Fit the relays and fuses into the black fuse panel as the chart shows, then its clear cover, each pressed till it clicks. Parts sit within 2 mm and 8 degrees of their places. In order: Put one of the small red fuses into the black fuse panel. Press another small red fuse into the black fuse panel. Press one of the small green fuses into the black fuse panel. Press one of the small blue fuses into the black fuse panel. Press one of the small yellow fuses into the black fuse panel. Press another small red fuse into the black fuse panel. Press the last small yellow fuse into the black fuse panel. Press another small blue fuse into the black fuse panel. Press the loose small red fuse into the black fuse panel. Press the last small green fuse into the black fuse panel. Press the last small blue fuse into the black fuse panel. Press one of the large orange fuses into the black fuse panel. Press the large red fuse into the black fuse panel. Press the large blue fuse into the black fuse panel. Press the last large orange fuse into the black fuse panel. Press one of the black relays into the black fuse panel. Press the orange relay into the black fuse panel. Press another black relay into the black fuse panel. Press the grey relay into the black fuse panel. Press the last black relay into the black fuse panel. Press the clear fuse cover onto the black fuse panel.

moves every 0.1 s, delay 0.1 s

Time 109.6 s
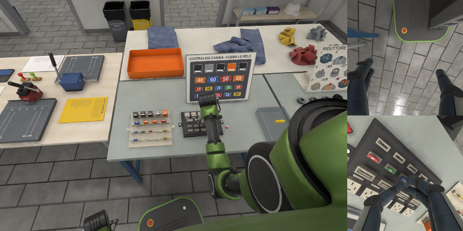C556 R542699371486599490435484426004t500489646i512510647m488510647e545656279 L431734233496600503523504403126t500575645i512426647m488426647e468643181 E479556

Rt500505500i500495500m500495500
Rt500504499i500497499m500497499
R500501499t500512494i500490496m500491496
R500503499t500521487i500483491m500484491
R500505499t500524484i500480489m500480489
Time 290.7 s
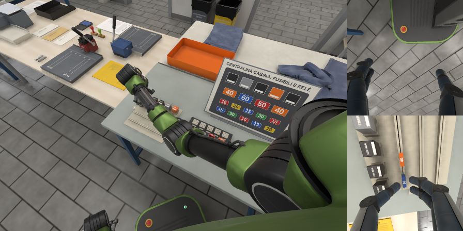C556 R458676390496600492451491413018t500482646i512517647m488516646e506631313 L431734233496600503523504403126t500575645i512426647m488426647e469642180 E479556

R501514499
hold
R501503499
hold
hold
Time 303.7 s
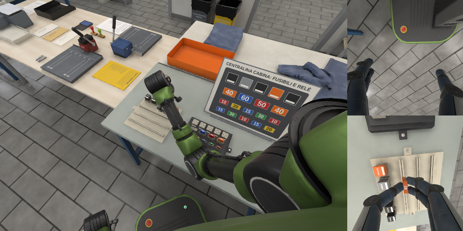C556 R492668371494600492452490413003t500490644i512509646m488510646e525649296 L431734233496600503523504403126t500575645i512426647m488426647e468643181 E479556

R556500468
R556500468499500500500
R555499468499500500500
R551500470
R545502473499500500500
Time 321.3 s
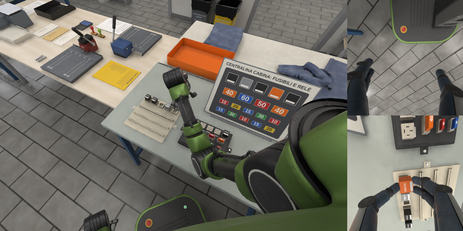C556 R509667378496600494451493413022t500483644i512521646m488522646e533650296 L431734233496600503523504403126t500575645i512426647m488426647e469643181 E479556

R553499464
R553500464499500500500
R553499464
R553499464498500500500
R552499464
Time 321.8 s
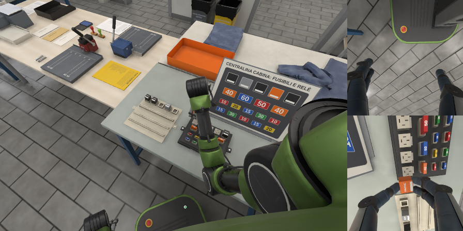C556 R530667364496600493451492413022t500483644i512521646m488522646e542655281 L431734233496600503523504403126t500575645i512426647m488426647e468643181 E479556

R552500465
R548501468499500500500
R543503471
R533508478t500524489
R521514485499500500500
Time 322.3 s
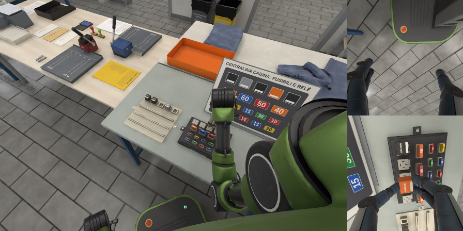C556 R549667352495600492452490413022t500483644i512521646m488522646e546657268 L431734233496600503523504403126t500575645i512426647m488426647e468643181 E479556

R511515492
R504512496
R501508498
hold
R500501500
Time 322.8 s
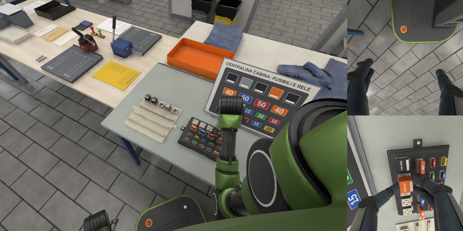C556 R556672346495599491452489413022t500483644i512521646m488521646e546657262 L431734233496600503523504403126t500575645i512426647m488426647e468643181 E479556

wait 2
R500500500
R500500501
R501501501
R501502501
R500504500
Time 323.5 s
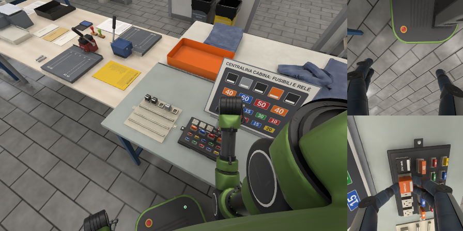C556 R556673347495599491452489413022t500483644i512521646m488521646e546657262 L431734233496600503523504403126t500575645i512426647m488426647e468643181 E479556

R500506499
R500507499
R500507499
R500508500
R500509500
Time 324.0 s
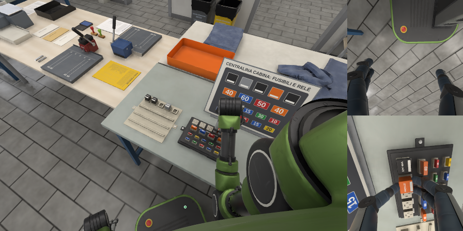C556 R557675347495599491452489413022t500483644i512521646m488521646e546657261 L431734233496600503523504403126t500575645i512426647m488426647e468643181 E479556

R500510500
R500511499
R500511499
hold
hold
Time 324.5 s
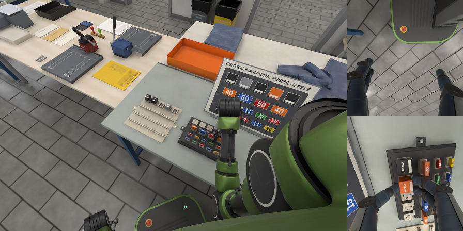C556 R557676347495599491452490413022t500482644i512521646m488521646e546657260 L431734234496600503523504403126t500575645i512426647m488426647e468643181 E479556

hold
R500504500499500501500t500512495i500487496m500488496
R500501500t500500501i500499500m500499500
R500500500t500499500i500501500m500501500
R500498500t500498500i500502500m500502500
R500494499t500497500i500503500m500503500
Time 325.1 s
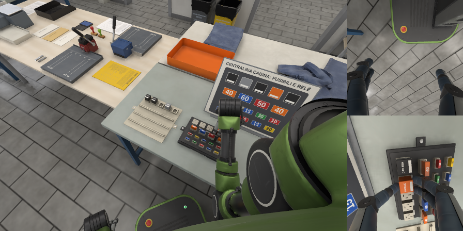C556 R557676347494599491452489413025t500481645i512523646m488523646e546657260 L431734234496600503523504403126t500575645i512426647m488426647e468643181 E479556

R500488499t500493500i500504500m500504500
R500483500t500493500i500504500m500504500
R498480501t500494500i500502500m500502500
R489479507t500497501
R478481513500500499500
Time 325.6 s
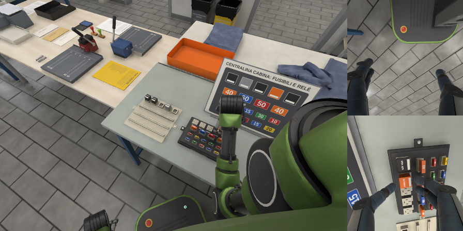C556 R556671347494599491452489413038t500473645i512527646m488528646e546657263 L431734233496600503523504403126t500575645i512426647m488426647e468643181 E479556

R464487521
R454493527
R446498532501500500500
R443499535
R441500536
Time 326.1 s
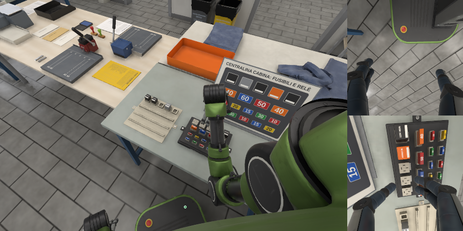C556 R543667356495599491452490413039t500472645i512527646m488528646e545657274 L431734233496600503523504403126t500575645i512426647m488426647e468643181 E479556

R441499536501500500500
R440499536
R440499535
R440499535501500500500
R441499535
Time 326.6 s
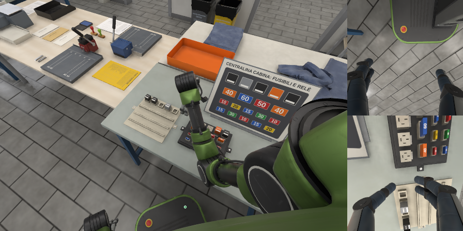C556 R516667372496600491451490413039t500472645i512527646m488528646e537653290 L431734233496600503523504403126t500575645i512426647m488426647e468643181 E479556

R441499536502500500500
R441499535
R441499535
R441499535
R442501535501500500500
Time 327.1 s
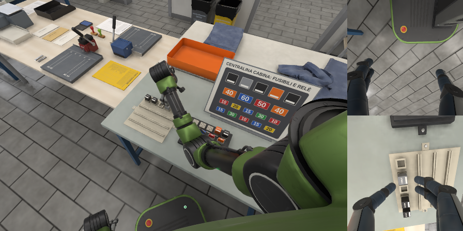C556 R492667387497600492451492413039t500472645i512527646m488528646e524644305 L431734233496600503523504403126t500575645i512426647m488426647e468643181 E479556

R445505533
R458516525502500500500
R472527516
R487532507
R495530502
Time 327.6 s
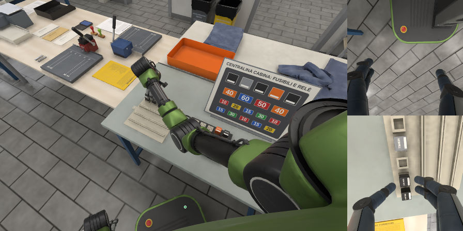C556 R474673399497600493451493413039t500472645i512527646m488528646e513633316 L431734233496600503523504403126t500575645i512426647m488426647e469642180 E479556

R500521500
R501513500
R501506500
hold
hold
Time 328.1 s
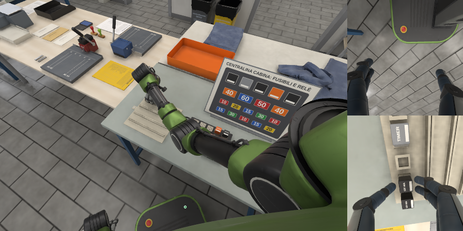C556 R473680399497600494451493413039t500472645i512527646m488528646e512633315 L431734233496600503523504403126t500575645i512426647m488426647e469642180 E479556

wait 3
R501499499
hold
hold
R501499499t500504500i500496500m500497500
Rt500505500m500496500
Rt500505500i500496500
Rt500505500i500496500m500496500
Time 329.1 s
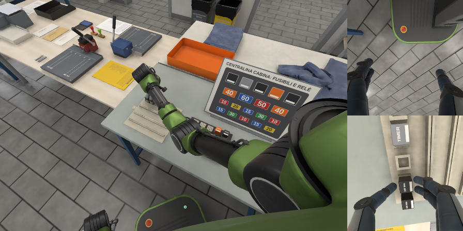C556 R473680399497600494451493413035t500474645i512526646m488526646e513633315 L431734233496600503523504403126t500575645i512426647m488426647e469643180 E479556

Rt500505500i500496500m500496500
Rt500505500i500496500
Rt500500499i500501500m500500501
Rt500510496i500493498m500493498
Rt500521491i500484495m500484495
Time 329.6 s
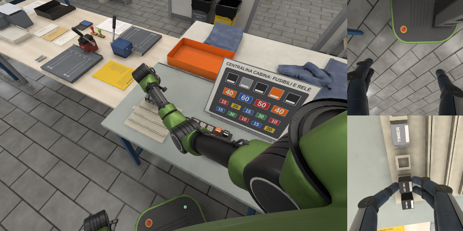C556 R473680399497600494451493413026t500479646i512522647m488522647e513633315 L431734233496600503523504403126t500575645i512426647m488426647e469642180 E479556

Rt500528486i500477491m500477491
Rt500526487
R501495499t500526487i500477491
R501489499t500525488m500477491
R501481499
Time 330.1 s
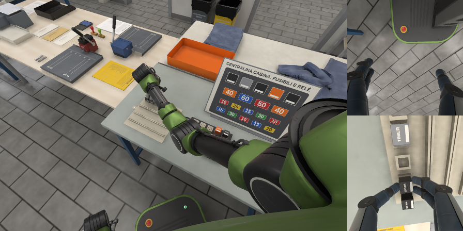C556 R473680399497600494451493413022t500482644i512521646m488521646e513633315 L431734233496600503523504403126t500575645i512426647m488426647e469642180 E479556

R502474497
R509468493
R520467486
R534476478
R546487471499500500500
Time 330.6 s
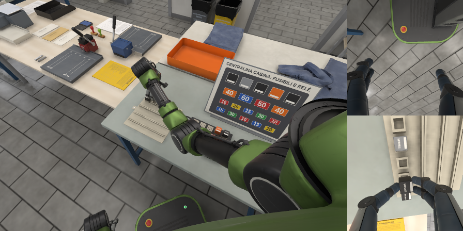C556 R475670398497600494451493413022t500482644i512521646m488521646e514634315 L431734233496600503523504403126t500575645i512426647m488426647e469642180 E479556

R553495466
R556498465
R556499464499500500500
R556500464
R556500464499500500500
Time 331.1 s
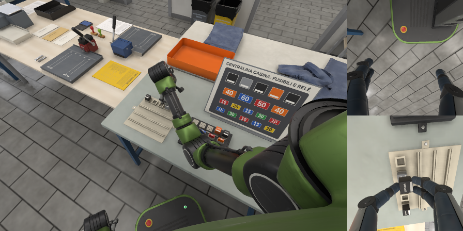C556 R495667385496600494451493413022t500482644i512521646m488521646e525645303 L431734233496600503523504403126t500575645i512426647m488426647e468643181 E479556

R556500464
R556499464
R556499464499500500500
R556500464
R556500464
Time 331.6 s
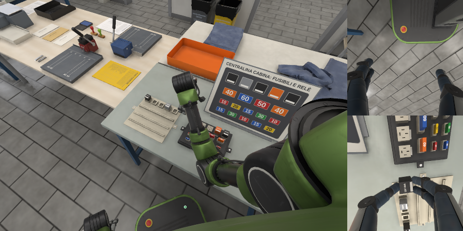C556 R518667370495600493451492413022t500482644i512521646m488521646e537653289 L431734233496600503523504403126t500575645i512426647m488426647e468643181 E479556

R555500465499500500500
R553500466
R548502469
R540505473
R528511481499500499500
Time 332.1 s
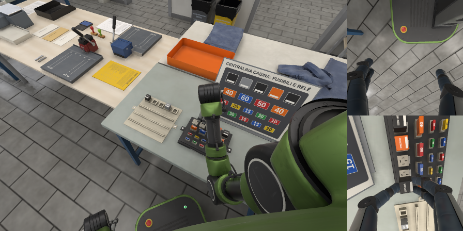C556 R540667356495600492451491413022t500482644i512521646m488521646e545657274 L431734233496600503523504403126t500575645i512426647m488426647e468643181 E479556

R517515489t500524489i500476490m500477490
R508515495
R503511498
hold
hold
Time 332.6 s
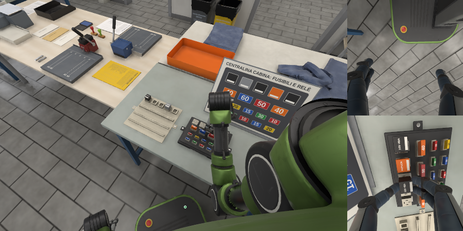C556 R548672351495600491451490413022t500482644i512521646m488521646e546657266 L431734233496600503523504403126t500575645i512426647m488426647e468643181 E479556

hold
hold
hold
hold
R499500500
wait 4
R500500500
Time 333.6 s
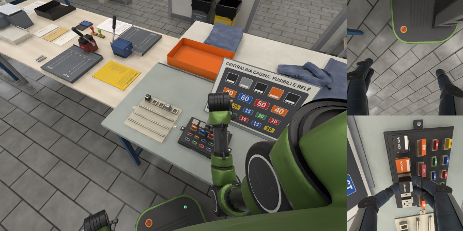C556 R547673352496600492451490413022t500482644i512521646m488521646e546657266 L431734233496600503523504403126t500575645i512426647m488426647e468643181 E479556

hold
R500502500
R500503500
R500505499
R500506499
R500507499
R500508500
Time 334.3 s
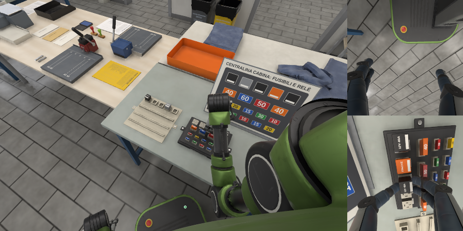C556 R547674352496600492451490413022t500482644i512521646m488521646e546657265 L431734233496600503523504403126t500575645i512426647m488426647e468643181 E479556

R500509500
R500510500
R500511500
R500511500
hold
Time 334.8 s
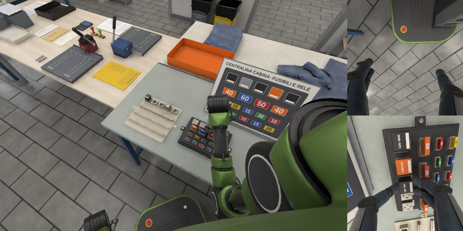C556 R548677352496600492451491413022t500482644i512520646m488521646e546657265 L431734234496600503523504403126t500575645i512426647m488426647e468643181 E479556

hold
R500504500t500521491i500479492m500479492
R500501500t500510497i500490497m500490497
R500500500t500499500i500500501m500500501
R500498500t500498500i500502500m500502500
R500494500t500497500i500502500m500503500
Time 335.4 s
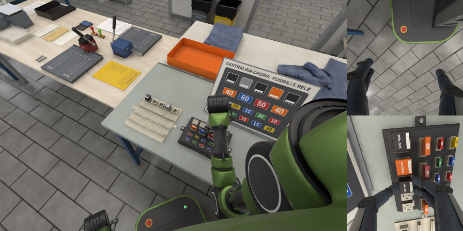C556 R548676352496600492451491413024t500481644i512521646m488522646e546657264 L431734234496600503523504403126t500575645i512426647m488426647e468643181 E479556

R500489500t500497500i500503500m500503500
R499483500t500494500i500504500m500504500
R497479501t500494501
R489479506t500495501m500502500
R479481513
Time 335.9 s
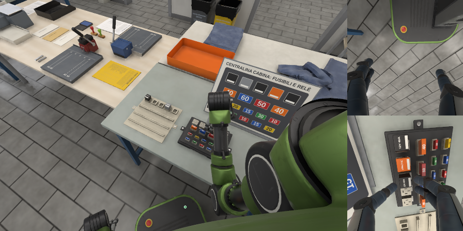C556 R547671352496600492451491413036t500474645i512526646m488527646e546657267 L431734233496600503523504403126t500575645i512426647m488426647e468643181 E479556

R465486522
R454492529
R446497534501500500500t500499500
R443499536
R441499537
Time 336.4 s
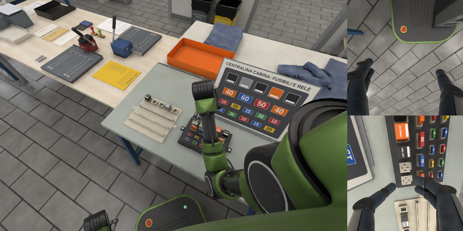C556 R531667362496600492451491413038t500472645i512527646m488527646e543656279 L431734233496600503523504403126t500575645i512426647m488426647e468643181 E479556

R440499538501500500500
R440499538
R441500538
R442501537
R445505534502500500500
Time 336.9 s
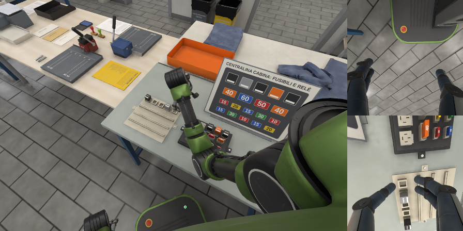C556 R507667379497600492451492413039t500471645i512527646m488527646e532650296 L431734233496600503523504403126t500575645i512426647m488426647e468643181 E479556

R457516527
R471527517
R486532508
R495529503
R499521500
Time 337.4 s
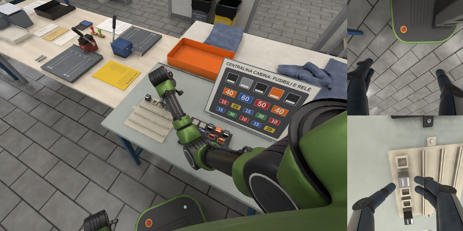C556 R493675388497600493451493413039t500471645i512527646m488527646e525645304 L431734233496600503523504403126t500575645i512426647m488426647e469642180 E479556

R500513500
hold
hold
R501500499
hold
hold
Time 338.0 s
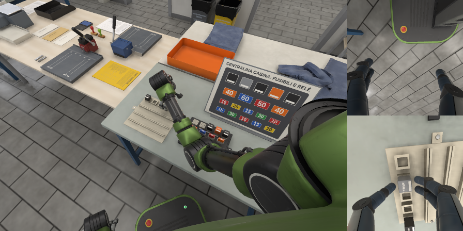C556 R492680388497600494451493413039t500471645i512527646m488527646e525645303 L431734233496600503523504403126t500575645i512426647m488426647e469643181 E479556

hold
hold
R501499499
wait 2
Rt500505500i500496500m500496500
hold
Ri500496500
Rt500505500i500496500m500496500
